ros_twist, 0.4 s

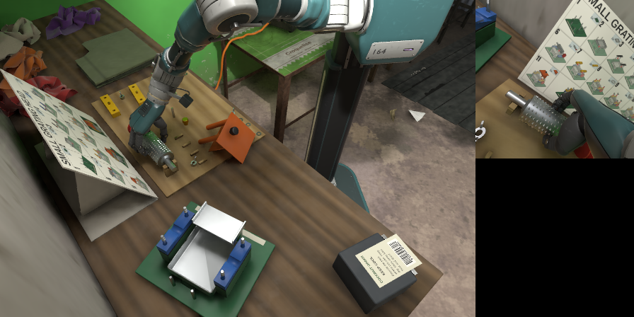R 179 -642 855, 1 1 -100, 57 -82 0, 48, tips 15 15 124, 24 79 125, 6 79 125, -10 40 62, -21 40 56. Base. Camera 837 -439 1556, -64 4 -77, 8 100 -2

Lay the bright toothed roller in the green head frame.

twist: {linear: {x: 0.001, y: 0.001, z: 0.052}, angular: {x: 0.00, y: 0.00, z: 0.00}}
gripper: {position: 0.034}
thumb: {thumb_x: 0.000, thumb_y: 0.000, thumb_z: 0.000}
index: {index_x: 0.000, index_y: 0.000, index_z: 0.000}
middle: {middle_x: 0.000, middle_y: 0.000, middle_z: 0.000}
ring: {ring_x: 0.000, ring_y: 0.002, ring_z: -0.011}
little: {little_x: -0.003, little_y: 0.003, little_z: -0.006}
cmd_vel: {linear: {x: 0.000, y: 0.000}, angular: {z: 0.000}}
